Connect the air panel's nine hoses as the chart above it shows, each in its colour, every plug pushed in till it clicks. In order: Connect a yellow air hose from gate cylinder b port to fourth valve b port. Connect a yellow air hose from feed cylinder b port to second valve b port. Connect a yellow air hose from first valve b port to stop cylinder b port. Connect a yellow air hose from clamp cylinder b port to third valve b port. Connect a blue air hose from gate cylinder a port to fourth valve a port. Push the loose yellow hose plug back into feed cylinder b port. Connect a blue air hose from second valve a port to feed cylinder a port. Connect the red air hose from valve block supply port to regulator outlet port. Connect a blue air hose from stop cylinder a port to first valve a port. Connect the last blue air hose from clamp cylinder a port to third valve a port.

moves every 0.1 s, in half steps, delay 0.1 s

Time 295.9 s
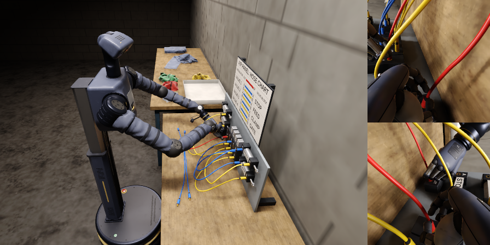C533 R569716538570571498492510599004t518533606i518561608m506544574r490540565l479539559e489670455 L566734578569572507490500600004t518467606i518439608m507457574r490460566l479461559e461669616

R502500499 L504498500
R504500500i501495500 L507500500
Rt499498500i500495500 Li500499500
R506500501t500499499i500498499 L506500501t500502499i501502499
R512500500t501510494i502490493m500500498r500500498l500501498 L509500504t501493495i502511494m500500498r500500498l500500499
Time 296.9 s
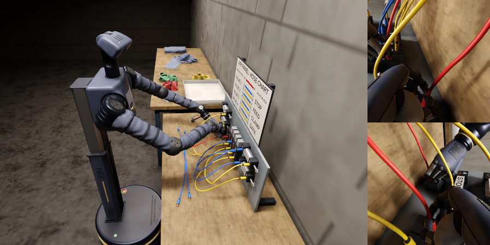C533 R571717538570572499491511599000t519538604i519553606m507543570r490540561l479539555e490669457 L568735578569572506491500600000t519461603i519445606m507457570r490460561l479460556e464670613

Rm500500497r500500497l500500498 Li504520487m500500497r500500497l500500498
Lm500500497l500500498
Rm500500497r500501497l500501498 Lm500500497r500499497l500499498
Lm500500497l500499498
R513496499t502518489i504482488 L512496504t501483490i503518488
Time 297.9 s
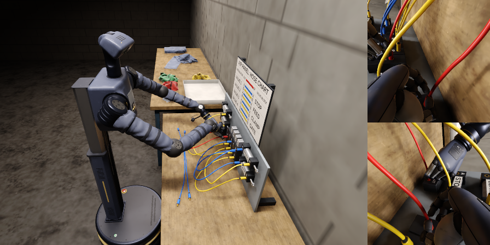C533 R568712538570571499492510599007t518531607i518563607m507543573r490540564l479539559e490670453 L565730578569572506491500600008t518469606i518437607m506456572r490460564l478461557e461667619

R440446490500502500500t500498500i500502501m500500501r500500502e491508459 L440446498500496500500t500503500i500498500m500500502r500499502
R431470472501508502500 L426464502500490500500m500500502l500500502
R431492458501516502500t500501499i500499500 L421484505499484503500t500499499i500501500r500500501
R444500455503520501500 L435492505497480502500
R457504458502520499500 L451494505497480502500
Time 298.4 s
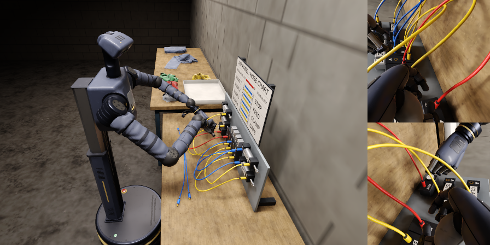C533 R551705531570571493501509600010t517529606i518565608m507543574r490540566l479539560e483676440 L547722579567573513480500598011t518472606i518435608m506457574r490460566l478461559e449656635

R465506458500520500500 L457498506498478501500e443536507
R464508450501526502500 L455498511500474500500e428556498
R458512437503532501500 L450498517500466500500e422560492
R455512429502534499500 L447496521500462500500e424552488
R458514425502534499500 L447496521500462500500e431546484
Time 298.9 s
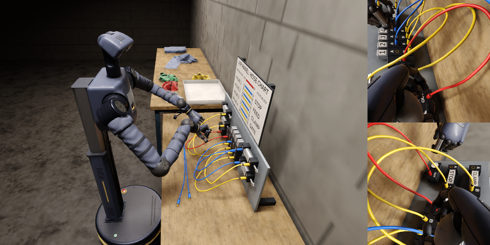C533 R540707515566572477526507596010t517529606i518565608m507543574r490540566l479539560e472684431 L534721583561574529455501589011t518471606i518435608m506457574r490460566l478461559e431668634

R463514426502536499500 L452500521500462500500e439542482
R466518427503536501500 L455502519498462501500e446542477
R469518427503536501500 L456504520498462501500e450538472
R468518426502534499500 L456504520501460502500e455536469
R468518426502534499500 L457504518501460502500
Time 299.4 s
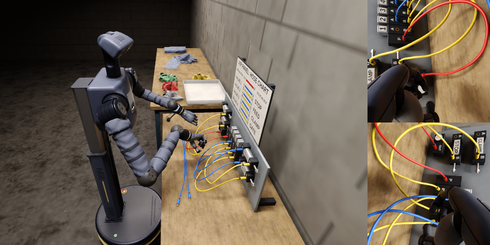C533 R530712494556573460555504583010t517529606i518565608m507543574r490540566l479539560e458689423 L521721589547575548427502568011t518471606i518435608m506457574r490460566l478461559e416678628

R471520426500536500500 L458506517501462502500
R472522428501536502500 L460508518501462502500
R473522430503536501500 L462508519498462501500
R474522429502536499500 L462510519498464501500
R474524429502534499500 L464510518501464502500
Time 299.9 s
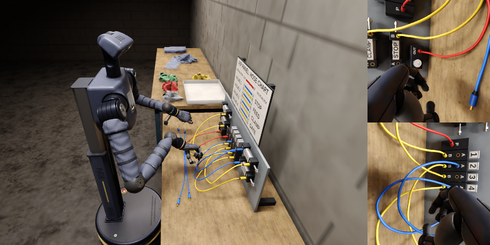C533 R522717474540574446579502561010t517529606i518565608m507543574r490540566l479539560e445691417 L509723595527576559408502539011t518471606i518435608m506457574r490460566l478461559e406686619

R477526429502534499500e466500479 L465512520501462502500
R478526431502536499500e469500481 L466514517499462503500
R479528433503536501500 L468516517499462503500
R480530434503534501500 L471518518501462502500
R481536439502534499500 L470524516501462502500
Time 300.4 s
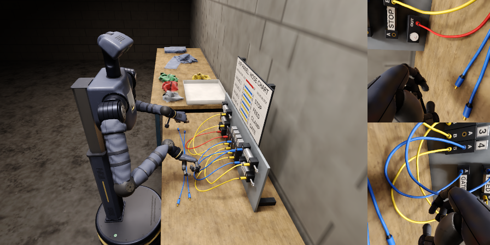C533 R516725455521576438595500532010t517529606i518565608m507543574r490540566l479539560e436691412 L499727600504576565400501505011t518471606i518435608m506457574r490460566l478461559e402693608

R482540441502534499500 L474528514498464501500
R486542452501528502500 L480532513498470501500
R492542468501520502500 L486536508500478500500
R495530484500512500500 L493526504
L497512502500496500500
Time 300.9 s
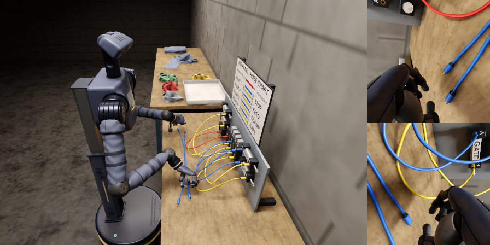C533 R512735444507576436599500510010t517529606i518565608m507543574r490540566l479539560e430692413 L494735603488577563402500481011t518471606i518435608m506457574r490460566l478461559e401697600

hold
R500500500
hold
R500500500
L502500499
R501500502
L502500499
